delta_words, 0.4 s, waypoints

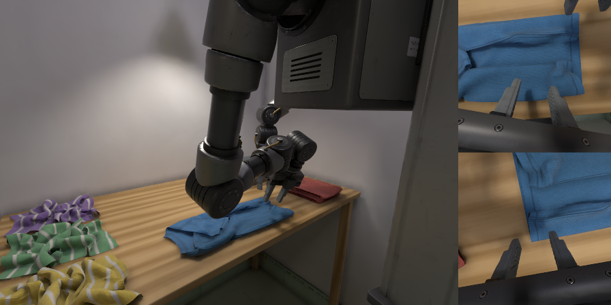R 150 321 871, 0 99 -11, -78 -7 -62, 45. L 154 307 714, -27 92 29, 93 16 34, 43. Base. Camera 391, 0 21 98, 100 -2 0

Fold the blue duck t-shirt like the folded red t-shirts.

R left 2 down 9 near 2 tipaway 2 tipleft 1 L right 66 down 23 away 51 tipaway 4 ccw 18 tipright 5 open 3 B500500500
